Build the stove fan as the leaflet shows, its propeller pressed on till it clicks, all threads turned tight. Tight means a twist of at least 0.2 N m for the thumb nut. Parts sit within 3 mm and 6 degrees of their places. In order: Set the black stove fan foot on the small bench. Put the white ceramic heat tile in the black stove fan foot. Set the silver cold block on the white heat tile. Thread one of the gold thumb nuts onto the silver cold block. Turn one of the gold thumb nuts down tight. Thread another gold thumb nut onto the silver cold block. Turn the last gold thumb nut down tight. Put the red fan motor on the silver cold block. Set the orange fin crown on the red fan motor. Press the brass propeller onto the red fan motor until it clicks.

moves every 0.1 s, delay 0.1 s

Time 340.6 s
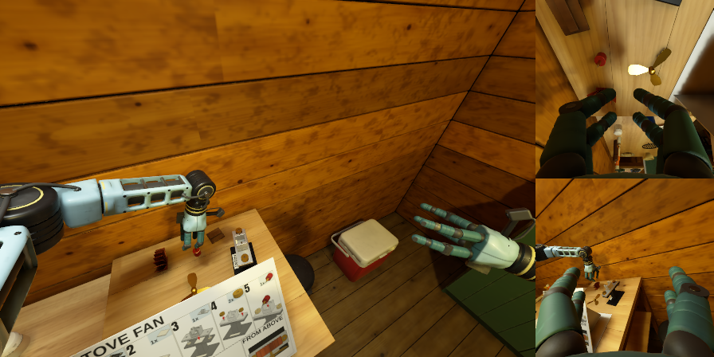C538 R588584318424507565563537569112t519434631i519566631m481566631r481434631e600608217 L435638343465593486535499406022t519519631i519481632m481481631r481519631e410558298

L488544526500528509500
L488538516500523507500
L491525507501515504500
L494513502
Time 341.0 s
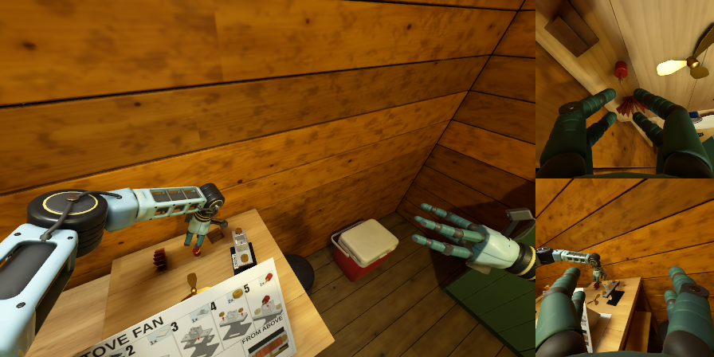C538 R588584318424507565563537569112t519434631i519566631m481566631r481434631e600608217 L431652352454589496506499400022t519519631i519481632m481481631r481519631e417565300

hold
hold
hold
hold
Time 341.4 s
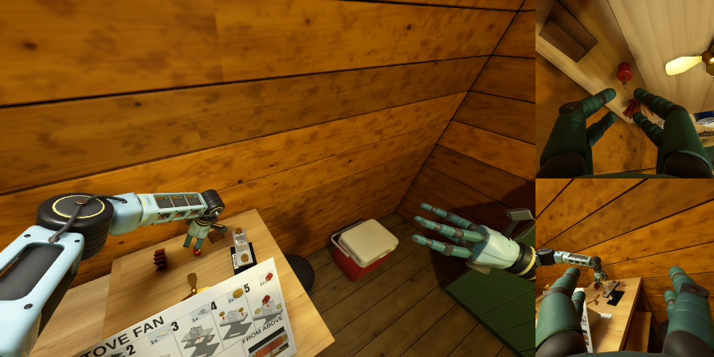C538 R588584318424507565563537569112t519434631i519566631m481566631r481434631e600608217 L430654353453588499501500400022t519519631i519481632m481481631r481519631e417565300

hold
L496508499
L493516499
L490522499
L489522499
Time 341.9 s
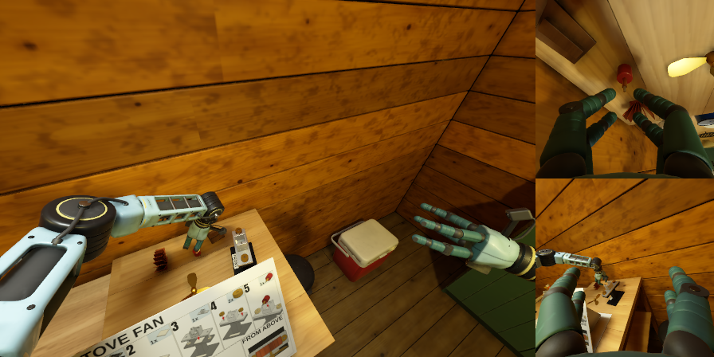C538 R588584318424507565563537569112t519434631i519566631m481566631r481434631e600608217 L428658353453588499501500400022t519519631i519481632m481481631r481519631e418568300

L490518499
L492513499
hold
hold
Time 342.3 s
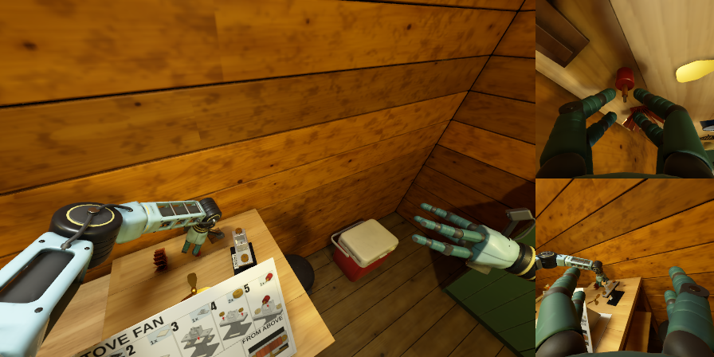C538 R588584318424507565563537569112t519434631i519566631m481566631r481434631e600608217 L426663353453588499501500400022t519519631i519481632m481481631r481519631e419571300

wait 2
Lt500494500i500506500m500505500r500495500
hold
Lt500494500i500506500m500505500
Lt500494500i500506500m500505500r500495500
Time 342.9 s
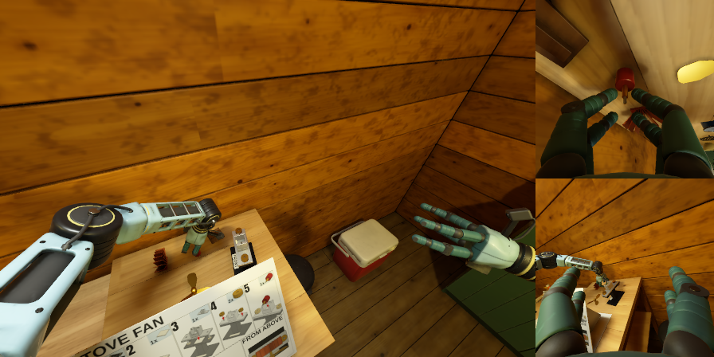C538 R588584318424507565563537569112t519434631i519566631m481566631r481434631e600608217 L426663353453588499501500400013t519514631i519485632m481485631r481515631e419571300

Lt500494500i500506500m500505500r500495500
Lt500494500i500506500m500505500r500495500
Lt500499499i500501499m500505500r500495500
Li500501499m500505500r500495500
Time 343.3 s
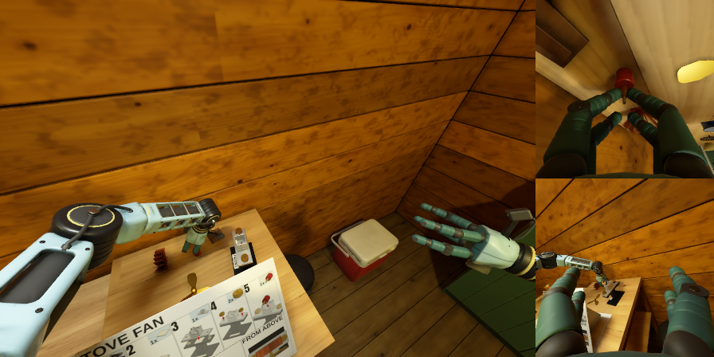C538 R588584318424507565563537569112t519434631i519566631m481566631r481434631e600608217 L426663353453588499501500400005t519509632i519489632m481490631r481510631e419571300

Lm500505500r500495500
Lt500495498i500507497m500504498r500496498
Lt500488495i500518492m500514492r500487493
Lt500482491i500527485m500523485r500478486
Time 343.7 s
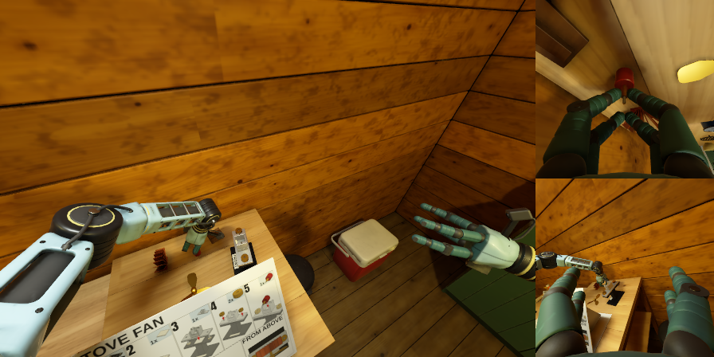C538 R588584318424507565563537569112t519434631i519566631m481566631r481434631e600608217 L426663353453588499501500400004t519509631i519489631m481494631r481507631e419571300

Lt500481490i500530483m500525484r500475484
Li500529483
hold
hold
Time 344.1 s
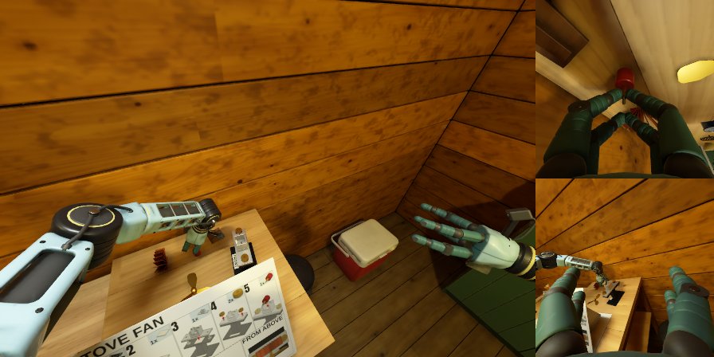C538 R588584318424507565563537569112t519434631i519566631m481566631r481434631e600608217 L426663353453588499501500400002t519508630i519490631m481495630r481505630e419571300

hold
L499498499
L499494499
L499491499
L499487499
L500484498
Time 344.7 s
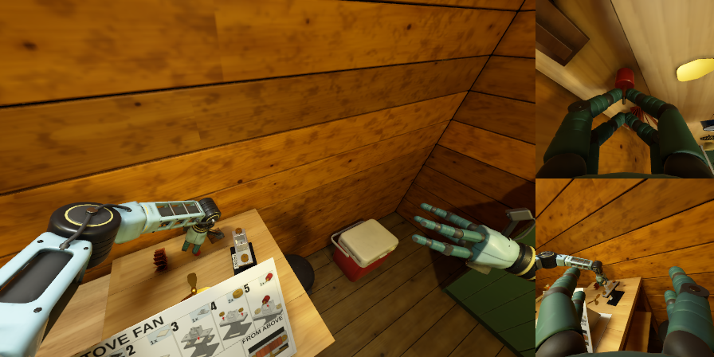C538 R588584318424507565563537569112t519434631i519566631m481566631r481434631e600608217 L426662353453588499501500400002t519508630i519490631m481495630r481505630e418569299

L500484498
L500486499
hold
L500496499
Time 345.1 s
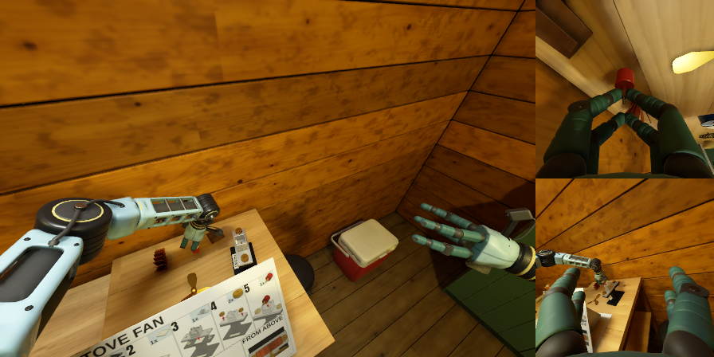C538 R588584318424507565563537569112t519434631i519566631m481566631r481434631e600608217 L426657353453588499501500400002t519508630i519490631m481495630r481505630e416566299

hold
hold
L499484500503500497500
L500468500506501494500
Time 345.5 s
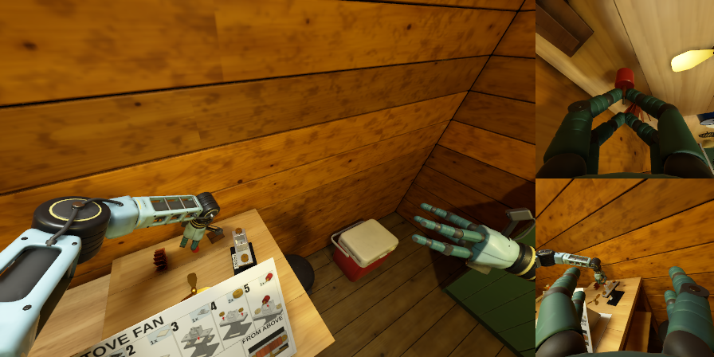C538 R588584318424507565563537569112t519434631i519566631m481566631r481434631e600608217 L426656353453588500501500400002t519508630i519490631m481495630r481505630e415566299

L505449497510502489500
L512439492513503485500
L522436486516503480500
L531439481517503477500
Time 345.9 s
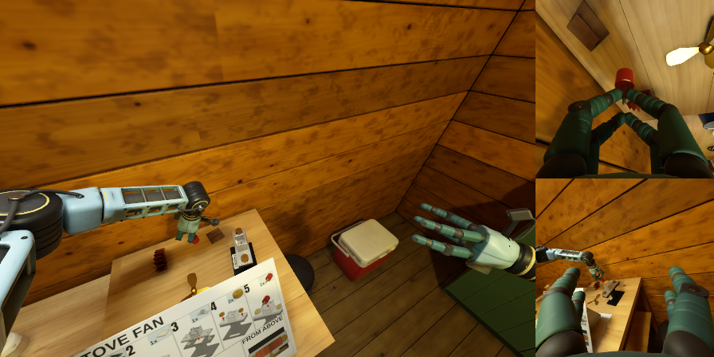C538 R588584318424507565563537569112t519434631i519566631m481566631r481434631e600608217 L430638352468594514499514401002t519508630i519490631m481495630r481505630e400555292

L539448478518503474500
L544458478518504472500
L547468481518504470500
L547476484517505469500
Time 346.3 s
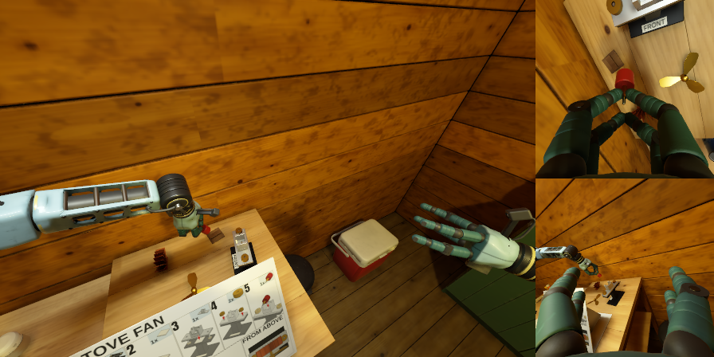C538 R588584318424507565563537569112t519434631i519566631m481566631r481434631e601608217 L444623346498594535503535406002t519508630i519490631m481495630r481505630e388551280

L545485488516505468500
L541492492515506467500
L536501497514507466500e487513479
L531508501513507465500e491513484
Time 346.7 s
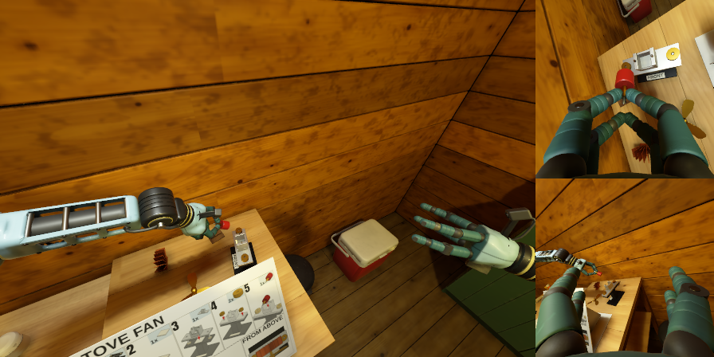C538 R588584318424507565563537569112t519434631i519566631m481566631r481434631e601608217 L459619343532581549513548413002t519508630i519490631m481495630r481505630e382555272

L524518505512508465500
L517526506511509465500
L509536506510509466500
L502542504509509468500
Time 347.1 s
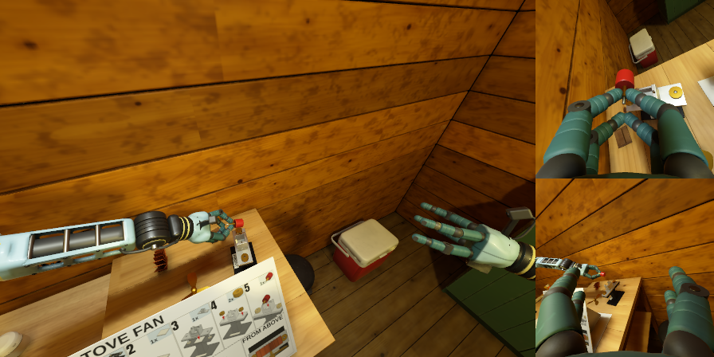C538 R588584319424507565563537569112t519434631i519566631m481566631r481434631e601608217 L467625346564555553524551418002t519508630i519490631m481495630r481505630e381560270

L497544499507508474500
L495539495505507480500
L495526494503504488500
L497513495
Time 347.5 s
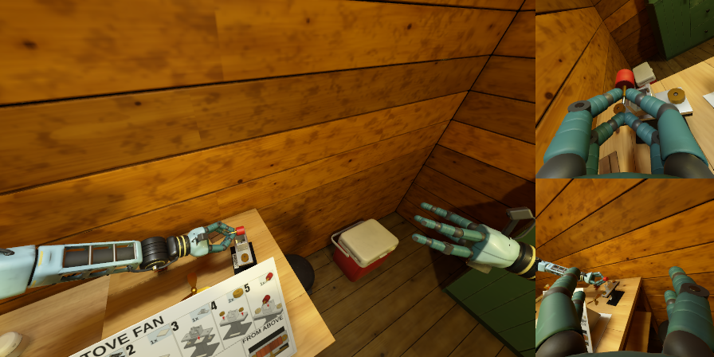C538 R588584318424507565563537569112t519434631i519566631m481566631r481434631e601608217 L467637345580533550531549419002t519508630i519490631m481495630r481505630e386567276

L499504497
hold
hold
hold
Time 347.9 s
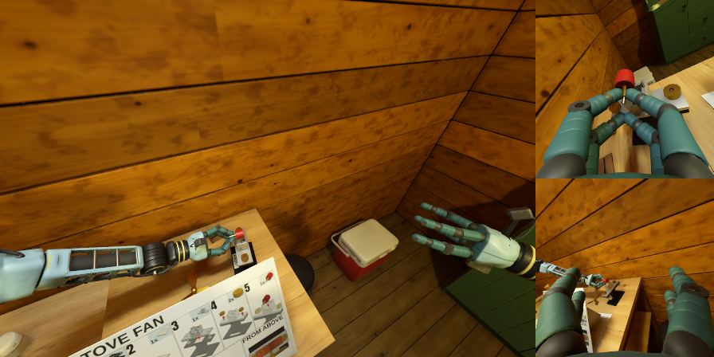C538 R588584318424507565563537569112t519434631i519566631m481566631r481434631e601608217 L467639345581531550532549419002t519508630i519490631m481495630r481505630e386568276

hold
hold
L500499499
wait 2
L500500498500501501500
L499502497500502502500
L499505497
L500508498
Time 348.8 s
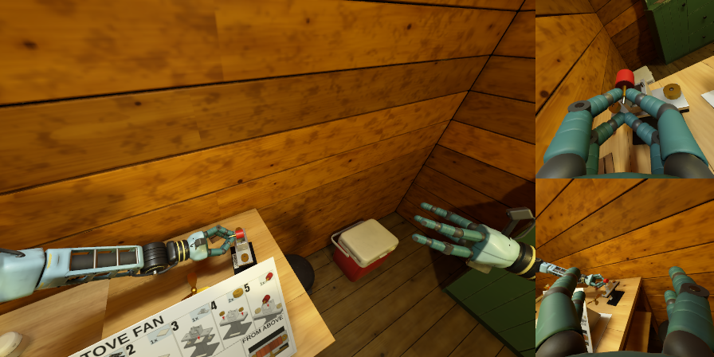C538 R588584318424507565563537569112t519434631i519566631m481566631r481434631e601608217 L467639345581532549530550418002t519508630i519490631m481495630r481505630e386567276

L500510499
L501510499
L501509499500500501500
L501508499
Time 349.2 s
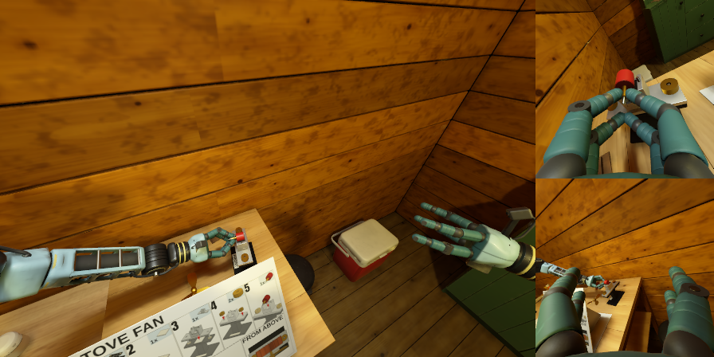C538 R588584318424507565563537569112t519434631i519566631m481566631r481434631e601608217 L467642345581533549529550418002t519508630i519490631m481495630r481505630e388569277

L501506499
L502505499
L501504499
L500504499
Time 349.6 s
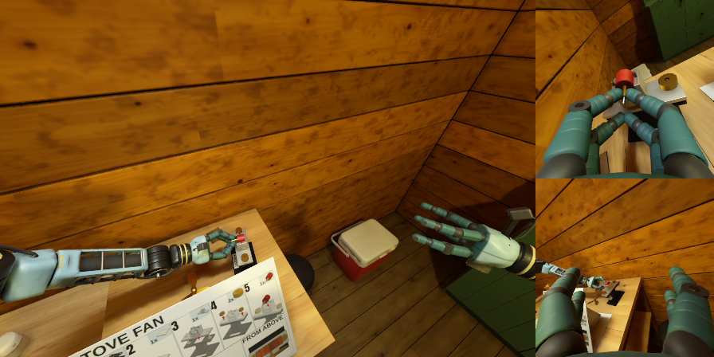C538 R588584318424507565563537569112t519434631i519566631m481566631r481434631e601608217 L467645345581533549529550418002t519508630i519490631m481495630r481505630e389570278

L500504500
L500505500
L500505499
L500504499
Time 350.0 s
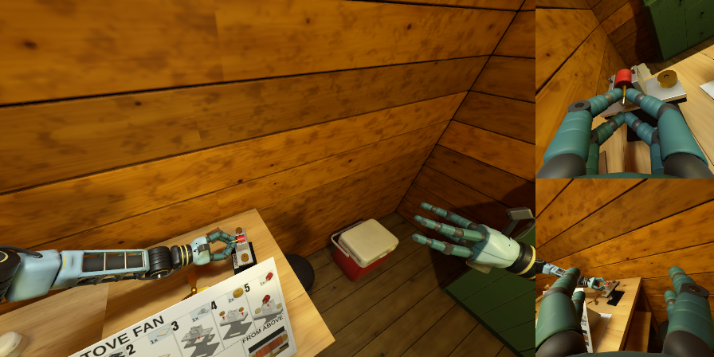C538 R588584318424507565563537569112t519434631i519566631m481566631r481434631e601608217 L467646345581533549529550418002t519508630i519490631m481495630r481505630e389572279

L500503499
L499502499
Lt500483491i500529482
hold
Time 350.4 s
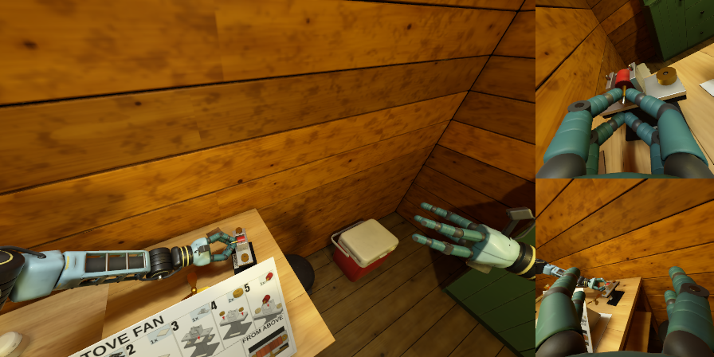C538 R588584318424507565563537569112t519434631i519566631m481566631r481434631e601608217 L467648345581533549529550418002t519508630i519490631m481495630r481505630e390572279

hold
L500500499t500487494i500523488m500519489r500482489
Lt500495498i500508497m500507497r500493497
Lt500501500i500499500m500499500r500501500
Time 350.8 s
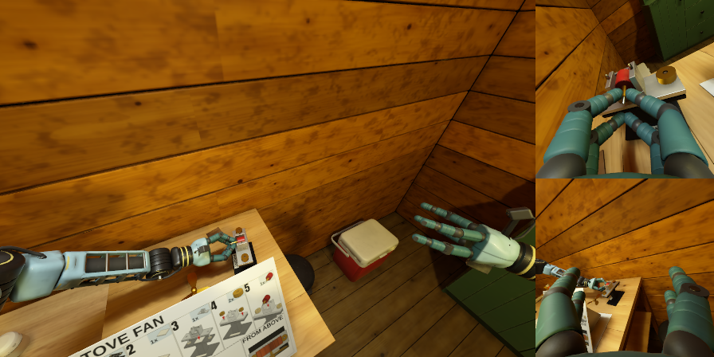C538 R588584318424507565563537569112t519434631i519566631m481566631r481434631e601608217 L467648345581533549529550418002t519508630i519490631m481495630r481506630e390572279

Lt500503500i500497500m500497500r500503500
Lt500506500i500496499m500495500r500505500
Lt500509500i500494499m500491500r500508500
Lt500510501
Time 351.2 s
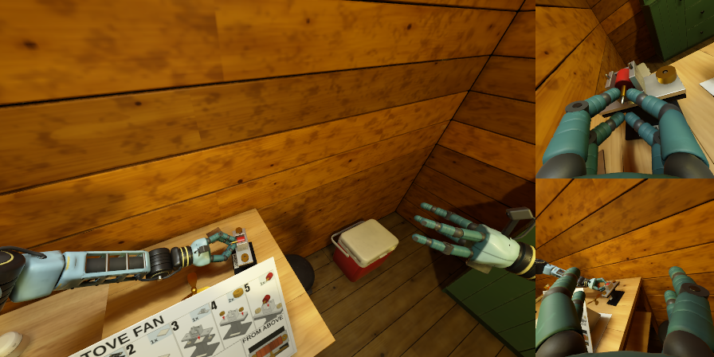C538 R588584318424507565563537569112t519434631i519566631m481566631r481434631e601608217 L467648345581533549529550418009t519511630i519486631m481491630r481509630e390572279

Lt500510502i500498500m500494501r500506501
Lt500509502
Lm500498500
Lt499506501
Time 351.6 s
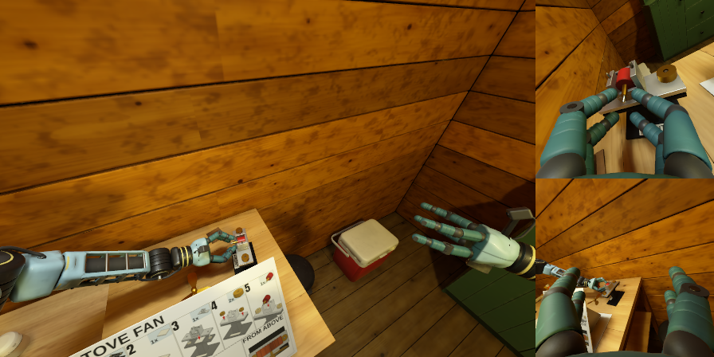C538 R588584318424507565563537569112t519434631i519566631m481566631r481434631e601608217 L467648345581533549529550418020t519519631i519483631m481484631r481516631e390572279

Lt499503501m500499500
hold
Lt500501501
Lt500500501
L498498497t501515500i500486500m500486500r500514500
L492495493t501518499r500515500
